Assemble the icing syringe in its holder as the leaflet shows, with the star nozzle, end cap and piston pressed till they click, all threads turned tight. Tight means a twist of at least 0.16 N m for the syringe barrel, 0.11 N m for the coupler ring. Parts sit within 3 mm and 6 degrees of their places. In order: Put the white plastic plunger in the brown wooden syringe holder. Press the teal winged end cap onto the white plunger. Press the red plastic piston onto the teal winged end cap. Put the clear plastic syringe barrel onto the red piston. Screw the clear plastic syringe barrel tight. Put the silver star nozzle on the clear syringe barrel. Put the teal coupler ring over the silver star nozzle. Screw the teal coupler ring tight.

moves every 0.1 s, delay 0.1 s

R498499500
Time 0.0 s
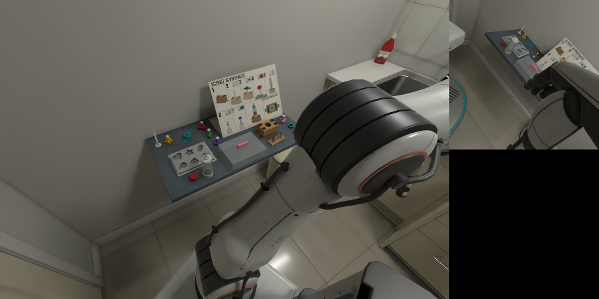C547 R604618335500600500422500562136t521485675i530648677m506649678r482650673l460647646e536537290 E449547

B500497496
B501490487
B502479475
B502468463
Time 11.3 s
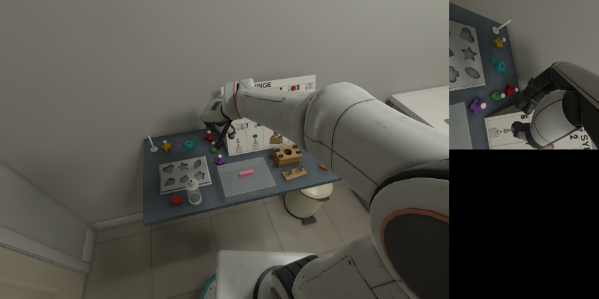C550 R496632385527592529420505560024t521543676i534589678m509589678r486557594l470556585e541528262 E502550

R448500509499488508500
R449501510499488508500
R448503511499488509500
R448504512499489509500
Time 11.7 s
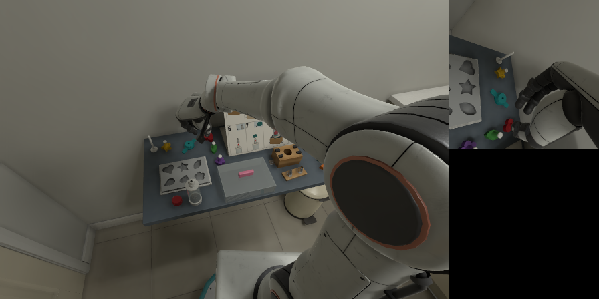C550 R472634389513594530410498544024t521543676i534589678m509589678r486557594l470556585e535530274 E502550

R449504513500489509500
R451505513501489509500
R452506513501490509500
R452507513502490509500
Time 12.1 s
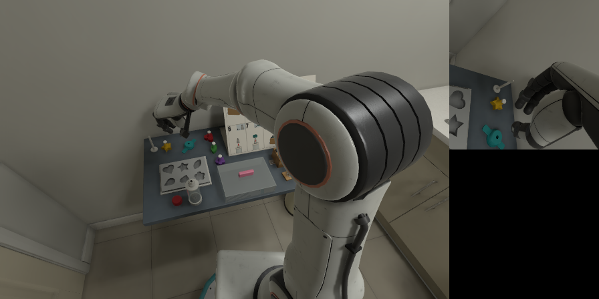C550 R451636393500595530405490530024t521543676i534589678m509589678r486557594l470556585e529533284 E502550

R450508514503490510500
R453508513503491510500
R461506511504493509500
R470505510504495508500
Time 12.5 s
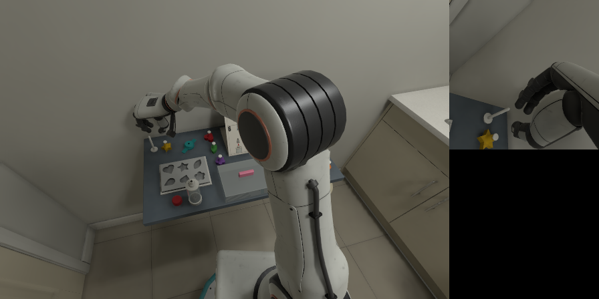C550 R429640398484594532404478516024t521544676i534589678m509589678r486557594l470556585e521539296 E502550

R483502506
hold
hold
hold
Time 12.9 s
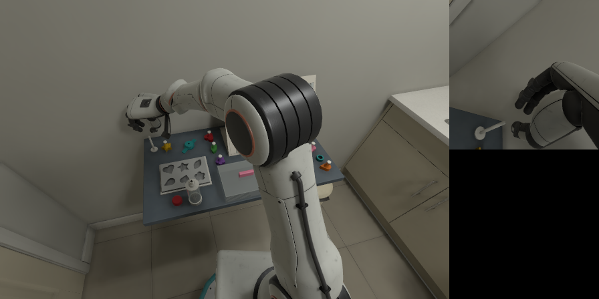C550 R422641400478592533404473512024t521543676i534589678m509589678r486557594l470556585e517543301 E502550

hold
hold
hold
R502498500
hold
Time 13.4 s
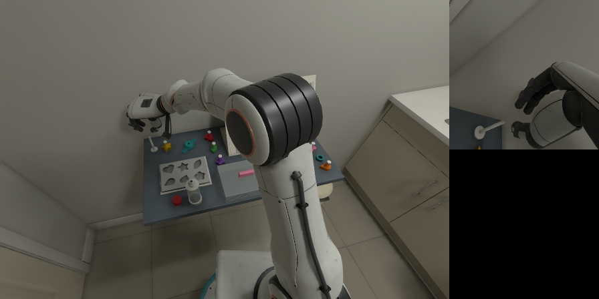C550 R422641401478592534405473512024t521544676i534589678m509589678r486557594l470556585e517543301 E502550

hold
hold
R502510497
R502521495
R500525498500499501500
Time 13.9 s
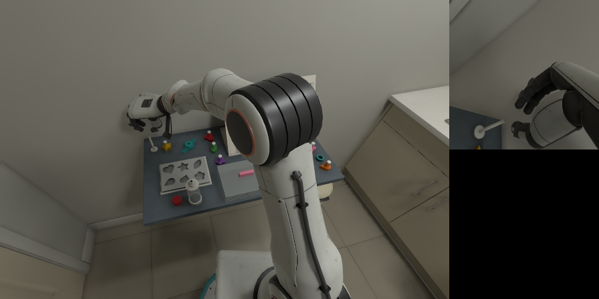C550 R422644400478592534405473512024t521543676i534589678m509589678r486557594l470556585e516543302 E502550

R498521502
R498518505
R497514505
R498508503501500500500
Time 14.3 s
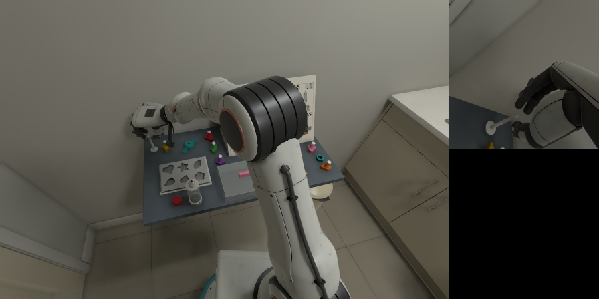C550 R421654402477591533405472512024t521544676i534589678m509589678r486557594l470556585e514547307 E502550

hold
R501498498
hold
hold
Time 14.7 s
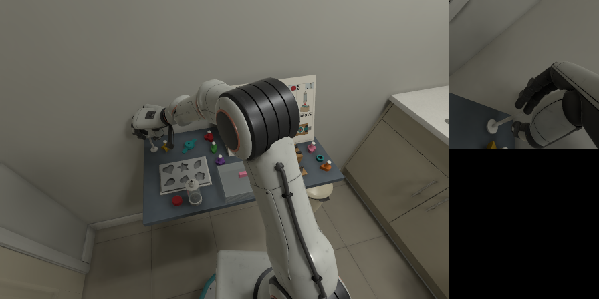C550 R421655402477591534405472511024t521544676i534589678m509589678r486557594l470556585e513548307 E502550

hold
R501498499
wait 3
Rt500505500i500496500m500495500
hold
Ri500495500m500495500
Rt500504500i500495500m500495500
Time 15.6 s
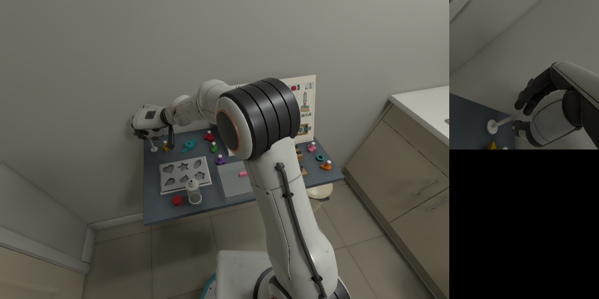C550 R421655402477591534405472511016t521548676i534585678m509585678r486557594l470556585e513548307 E502550

Ri500495500m500495500
Rt500504500i500495500m500495500
Rt500504500i500495500m500495500
Rt500504500i500495500m500495500
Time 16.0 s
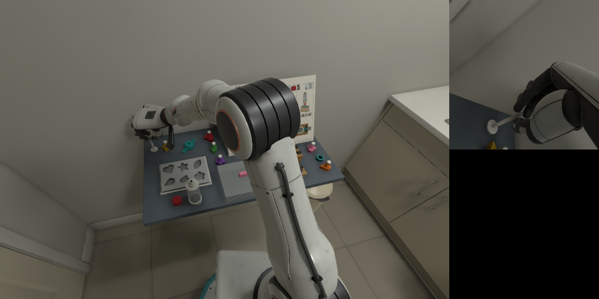C550 R421655402477591534405472511006t521552676i534579678m509579678r486557594l470556585e513548307 E502550

Rt500504500i500495500m500495500
Rt500502500i500499500
Rt500503499i499498499m500499499r500500499l501500499
Rt501503499r500500496l501500497
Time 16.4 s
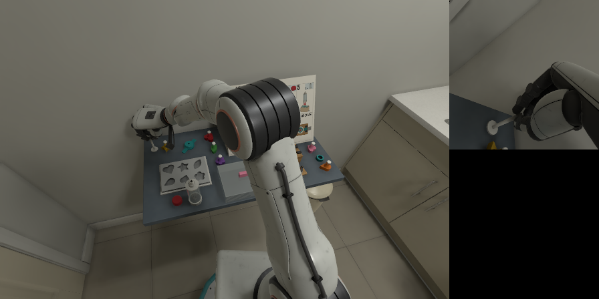C550 R421655402477591534405472511000t521555677i534576679m509573678r486557594l470556585e513548307 E502550

R501490498500501500500t501504499i499496499m500499499l501500496
R503475498500502500500r500500496l500500496
R510462498500503500500r500501497l500501497
R521456497500505500500r500501497
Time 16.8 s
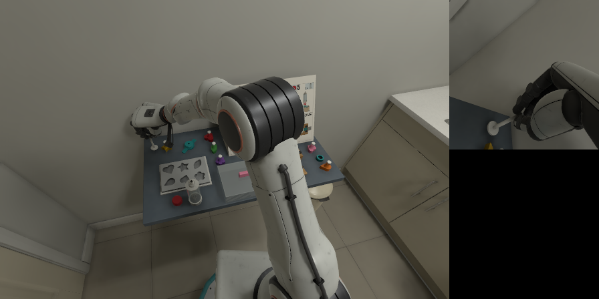C550 R421650402478591534405472513000t521555677i534576679m509573677r486557590l470556581e515546305 E502550

R531458496500506500500t501504499m500499500r500501497l500501498
R540464495500506500500t501505499i499496499r500501497
R547471494499506499500t501506498m500498499l500501498
R550477494499506499500i499495498r499501497l501501498
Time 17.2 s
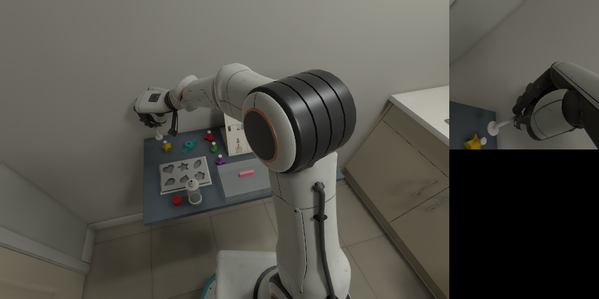C550 R436631401480591537407471521000t521556677i534576679m509572677r486558585l469557578e526535290 E502550

R551482494500506499500t502506498r499501497l501501498
R554486494499506499500i499495498r500501497l500500498
R554489493499506499500r500501498
R554492494499507499500
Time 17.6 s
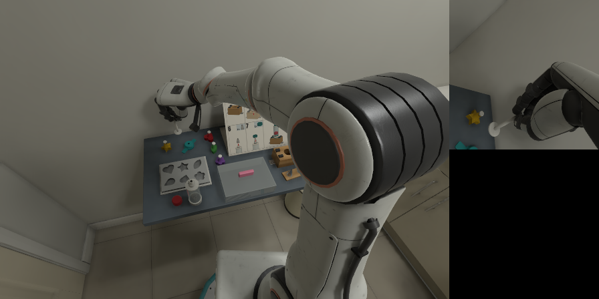C550 R456624399483591538409471529000t521556676i534575678m509572677r486559583l469558575e533531281 E502550

R554494494499507499500
R556495494499506499500
R556497493499506499500
R556498494499506499500
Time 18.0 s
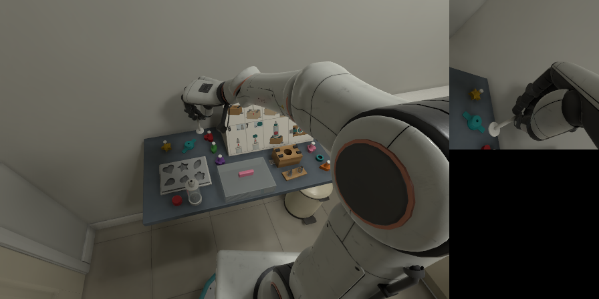C550 R479621397486591539412471537000t521556676i534575678m509572677r486560582l469558575e539529271 E502550

R555500494499506498500
R555501494499507498500
R555502494499507499500
R555504494499506499500
